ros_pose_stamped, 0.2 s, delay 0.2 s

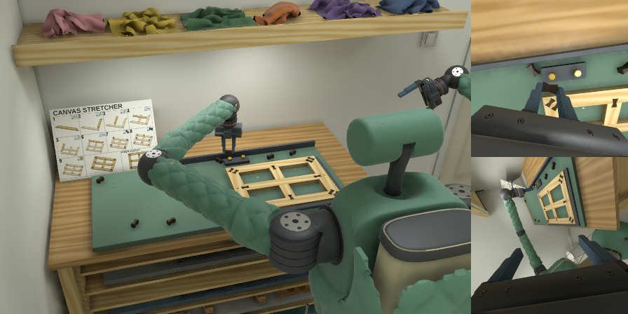R 631 -420 360, 3 86 -50, -10 -50 -86, 110. L 901 207 103, 0 0 -100, -36 -93 0, 29. Base. Camera -743 615 1168, 81 -22 -55, -25 -97 0
right_pose: {position: {x: 0.6311, y: -0.4201, z: 0.3600}, orientation: {x: -0.865, y: 0.053, z: 0.011, w: 0.498}}
right_gripper: {position: 0.1100}
left_pose: {position: {x: 0.9012, y: 0.2075, z: 0.1030}, orientation: {x: -0.983, y: 0.181, z: 0.002, w: 0.000}}
left_gripper: {position: 0.0287}
base: {forward: 0.0000, left: 0.0000, turn_left: 0.000}

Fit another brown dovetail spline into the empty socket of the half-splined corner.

right_pose: {position: {x: 0.6308, y: -0.4199, z: 0.3603}, orientation: {x: -0.866, y: 0.053, z: 0.011, w: 0.497}}
left_pose: {position: {x: 0.8807, y: 0.1069, z: 0.1040}, orientation: {x: -0.969, y: 0.247, z: 0.002, w: 0.003}}
left_gripper: {position: 0.0177}
